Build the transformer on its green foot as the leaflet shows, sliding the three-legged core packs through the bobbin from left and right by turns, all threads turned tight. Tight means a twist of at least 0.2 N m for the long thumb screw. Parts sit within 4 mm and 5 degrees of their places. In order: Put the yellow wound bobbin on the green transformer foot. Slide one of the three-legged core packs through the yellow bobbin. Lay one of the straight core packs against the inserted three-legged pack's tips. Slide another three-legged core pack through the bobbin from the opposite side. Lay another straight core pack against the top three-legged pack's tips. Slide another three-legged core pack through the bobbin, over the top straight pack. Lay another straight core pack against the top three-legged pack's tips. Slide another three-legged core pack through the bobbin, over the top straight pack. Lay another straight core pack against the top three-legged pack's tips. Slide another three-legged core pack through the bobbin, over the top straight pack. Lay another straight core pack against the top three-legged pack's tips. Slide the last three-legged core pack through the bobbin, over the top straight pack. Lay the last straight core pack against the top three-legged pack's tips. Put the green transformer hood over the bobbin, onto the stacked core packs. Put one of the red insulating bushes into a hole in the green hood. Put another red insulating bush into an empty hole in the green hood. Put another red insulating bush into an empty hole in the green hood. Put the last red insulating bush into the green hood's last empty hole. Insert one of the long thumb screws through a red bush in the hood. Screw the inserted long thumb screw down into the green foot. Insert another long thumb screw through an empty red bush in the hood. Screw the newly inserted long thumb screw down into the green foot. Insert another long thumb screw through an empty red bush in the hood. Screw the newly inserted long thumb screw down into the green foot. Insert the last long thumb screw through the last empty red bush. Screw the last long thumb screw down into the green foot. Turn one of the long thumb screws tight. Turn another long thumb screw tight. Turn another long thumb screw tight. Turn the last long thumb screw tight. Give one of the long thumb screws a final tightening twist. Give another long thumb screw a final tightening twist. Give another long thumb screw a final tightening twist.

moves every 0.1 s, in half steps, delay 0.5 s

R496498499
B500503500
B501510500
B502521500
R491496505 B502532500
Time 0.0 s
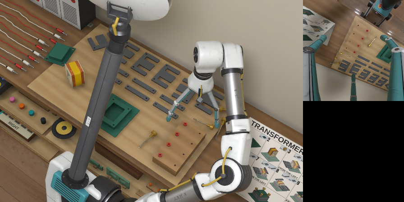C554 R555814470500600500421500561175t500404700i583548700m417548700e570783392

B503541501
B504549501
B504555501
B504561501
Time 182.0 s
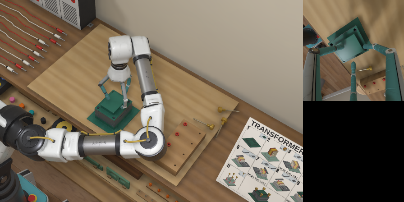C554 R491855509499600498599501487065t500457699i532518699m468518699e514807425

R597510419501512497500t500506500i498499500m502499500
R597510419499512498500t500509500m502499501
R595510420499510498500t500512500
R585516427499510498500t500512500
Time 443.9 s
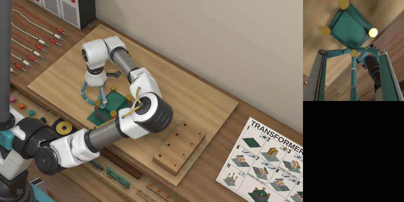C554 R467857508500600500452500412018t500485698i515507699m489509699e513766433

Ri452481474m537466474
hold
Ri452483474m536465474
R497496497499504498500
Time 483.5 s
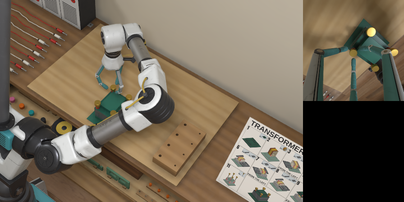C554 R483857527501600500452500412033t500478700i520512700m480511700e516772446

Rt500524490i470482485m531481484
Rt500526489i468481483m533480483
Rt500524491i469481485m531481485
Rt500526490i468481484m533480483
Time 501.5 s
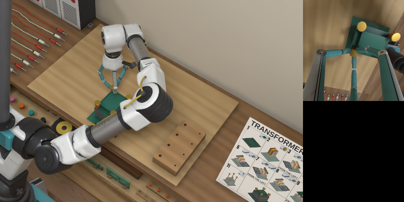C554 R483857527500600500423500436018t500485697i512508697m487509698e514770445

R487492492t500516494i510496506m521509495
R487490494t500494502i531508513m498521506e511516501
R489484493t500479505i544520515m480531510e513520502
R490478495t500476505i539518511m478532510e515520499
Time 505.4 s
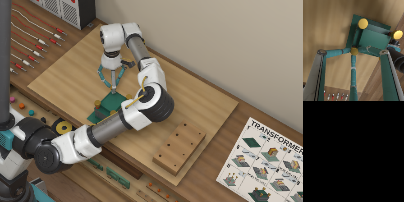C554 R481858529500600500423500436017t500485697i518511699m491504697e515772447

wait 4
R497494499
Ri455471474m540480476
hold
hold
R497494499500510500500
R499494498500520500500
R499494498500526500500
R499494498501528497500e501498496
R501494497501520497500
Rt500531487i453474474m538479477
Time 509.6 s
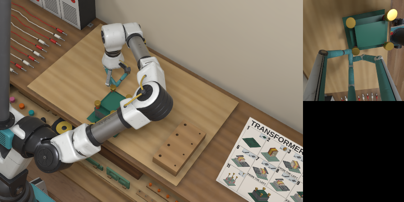C554 R483858530500600501403500476015t500489696i481508686m495492693e515771446

Rt500485502i536508510m484520505
Rt500482503i538511510m477520506
Rt500484503i535509508m479519505
Rt500494501i528503504m492508501
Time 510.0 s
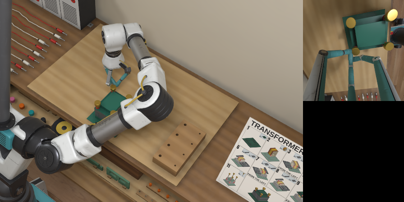C554 R483858530500600501403500475014t500489696i481507688m495492693e515771447

Ri508498501m500503500
R497496499t500501500i500497500
R499484496500504500500i496497500
R504466492500508500500
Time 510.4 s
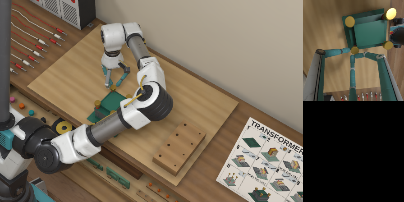C554 R482857529500600500403500475036t500473699i514516698m478510699e514771447

R520458478499512498500i498499500m501499500
R540462461499516498500
R561478444500518500500e523518429
R574488433500520500500e529530418
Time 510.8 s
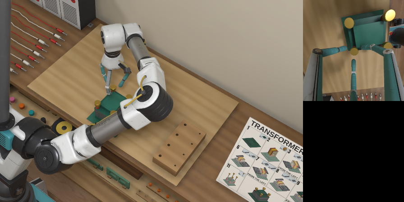C554 R482857529500600500403500476047t500471700i527515700m475515699e514771446

R566504440498520501500
R550514456497518499500
R525524475499514498500
R509528489499510498500
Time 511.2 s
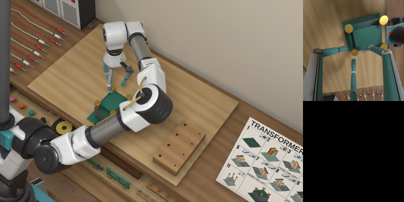C554 R487852525501600500401501483044t500471700i525514700m476514699e515770438

R501520496
R497510499
hold
hold
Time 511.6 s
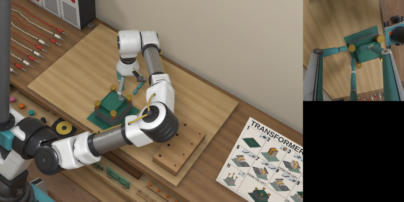C554 R498853515500600500400500494044t500471700i525514700m476514699e519774428

hold
R496498501
hold
R495500510
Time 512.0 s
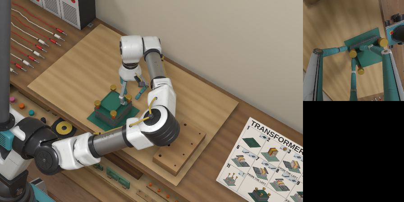C554 R499856514500600500400500498044t500471700i525514700m476514699e519774428

R494504521t500502500i498499500m501499500
R495504523t500505500i495498500m504498500
Ri496498500m504498500
R497498505t500508498i490494497m510494498
Rt500519494i476486491m523487492
Rt500523492i470483487m528484488
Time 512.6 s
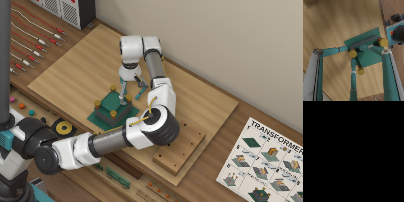C554 R499857515500600500400500498044t500471700i525514700m476514699e519774430

Rt500528488i458476478m533481482
Rt500529487i455473475m533481481
Rt500527488i458473476m530483483
Rt500519493i470475484m521490490
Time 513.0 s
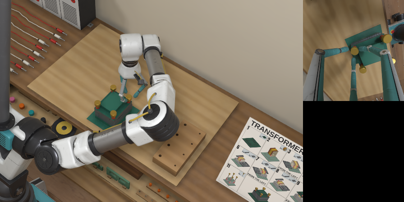C554 R498857517500600499400500498028t500480698i519511699m484509698e519774432

R497496499t500522491i466471480m525488487
R497496499500504500500t500526489i462468477m530485484
R499496498500514500500t500528488i461467475m532485482
R499496498500522500500t500522491i467470480m526489487
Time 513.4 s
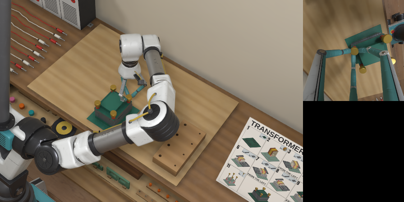C554 R498858517500600499400500497015t500486696i514513698m493504695e519774432

R499496496500528500500t500520492i469471482m523490489e503504495
R499496496502528499500t500524490i464469478m527487486
R500496494500530500500t500528488i460467475m531485483
R500496494499530498500
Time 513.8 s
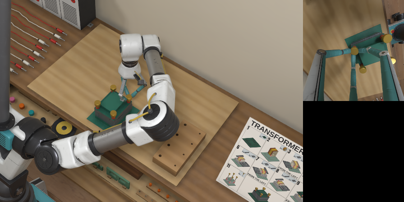C554 R498858518500600499400500500015t500486696i515513698m493504695e519774432

R498496494499530498500i460467475
R497496492499526498500i460466474
hold
R497496492500508500500
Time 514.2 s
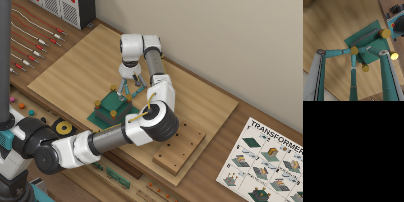C554 R498858518500600500401500516015t500485696i516511698m493504695e518774431

hold
Ri461465474m531486483
hold
R497496492499504498500
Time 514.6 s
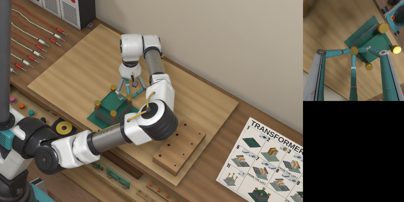C554 R499858518500600500405500531015t500485696i516511698m493504695e517772431

R497496492499508498500
R497496491499514498500i462465475m530487484
R497496491498516501500
R497496491498516501500
hold
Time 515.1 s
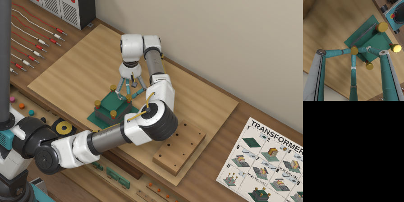C554 R499858518500600500405500532015t500485696i516511698m493504695e518772430

hold
hold
R496496489499506498500m528486485
R496496489499512498500
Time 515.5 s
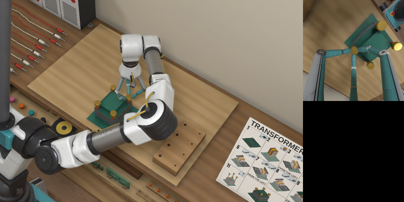C554 R499858518500600500408500539015t500485696i517511698m494505695e517771430

R496496489500516500500e503506497
R496496489498518501500e504506499
hold
hold
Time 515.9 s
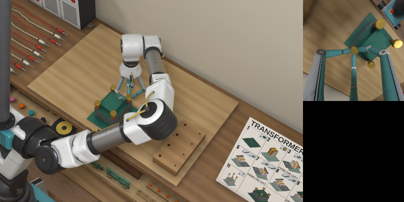C554 R499858518500600500409500542016t500485696i518510698m494505695e517771430

hold
Rt501527489i460465474m527486486
hold
R494496487499502498500
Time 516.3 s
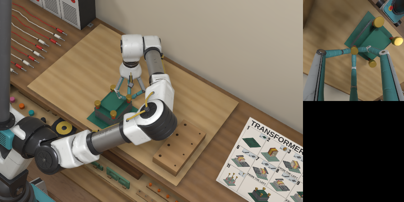C554 R499858518500600500413500550016t500486696i517510698m494505695e517771430

R494496487499506498500
R496496487497512499500
R496496487498516501500
R494496487498518501500
hold
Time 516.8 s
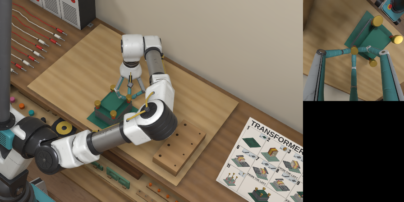C554 R499858518500600500414500551016t500485696i517510698m494505695e517771430

Rt501527489m526485486
hold
hold
R496498495t500514495i478482490m514492494
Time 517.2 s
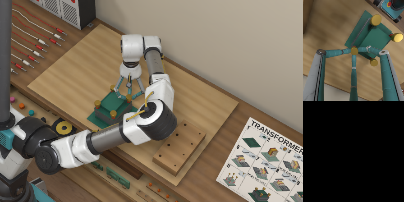C554 R499858517500600500418500557016t500485696i517510698m494506696e516770429

R496498499500500500500t500499500i500500501m501500500
R496498501i501500500m499500500
Rt500499500i501500500m499501500
Rt500499500i501500500m499501500
Rt500498500i502501500m498501500
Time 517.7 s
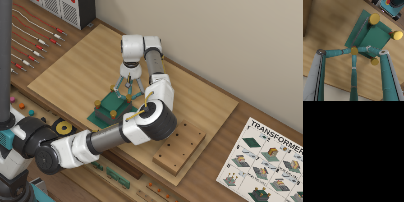C554 R499858517500600500420500559017t500485696i518510698m493506696e516770430

Rt500491501i505503499m489505501
Rt500489502i505503500m487505502
Rt500493502i503502500m489504502
R497496499500494500500t500498502m494502502
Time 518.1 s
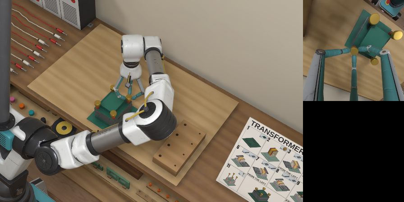C554 R499858517500600500420499559022t500482696i520511699m491508696e516770430

R496496499500458500500
R494496500499416498500m498501501e518526502
R492496501499386498500
R492498501499374498500
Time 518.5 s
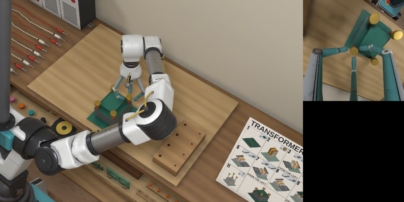C554 R499858517500600500420500559041t500472698i525514699m479513698e516770431

R491498499500372500500e522534501
R491500497500378500500e522536501
R493500498500414500500
R496500499t500503500i499499501m503498500
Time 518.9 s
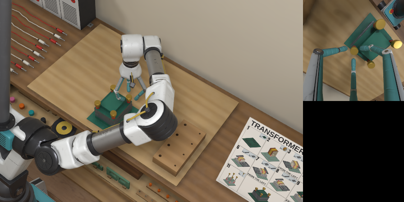C554 R499857517500600500403500524043t500472700i525514699m476514700e518773431

Rt500505500i497498501m504498500
Rt500504500i496498500
Rt500504499i495497499m505497499
Rt500512496i485492495m515491495
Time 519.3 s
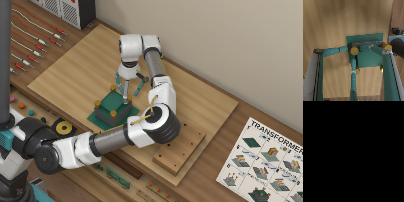C554 R498858517500600500410500456043t500472700i525514699m476514700e521777431

Rt500504500i499500500m503498500
Rt500501502i501501501m501499502
Rt500494502m499500503
Rm503498501
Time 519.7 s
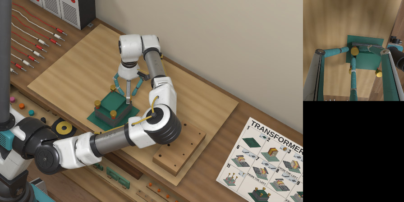C554 R498858517500600500413500450034t500477699i521512699m480512699e521778431

Rt500514496i483490494m515491494
Rt500530489i465480484m530483483
Rt500537483i453473474m540477474
Rt500529487i457474478m536481479
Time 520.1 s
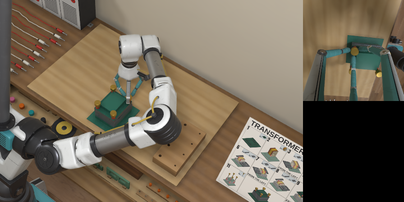C554 R498858517500600500413500450027t500481700i521513700m486508700e521778432

Rt500522491i464477483m528486485
Rt500525490i460474480m532486483
Rt500529487i456472476m537484479
Rt500531486i454471474m539484477
